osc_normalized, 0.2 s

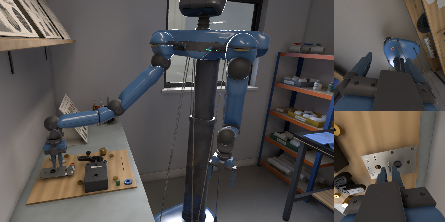R 566 -542 924, 0 0 -100, 70 -72 0, 18. L 300 234 940, 0 0 -100, 0 -100 0, 94. Base. Camera 1204 381 1541, -86 -42 -30, -45 89 4

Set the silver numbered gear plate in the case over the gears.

[0.005, 0.000, -0.093, 0.000, 0.000, 0.000, 0.62, 0.000, 0.000, 0.000, 0.000, 0.000, 0.000, -1.00, 0.000, 0.000, 0.000]
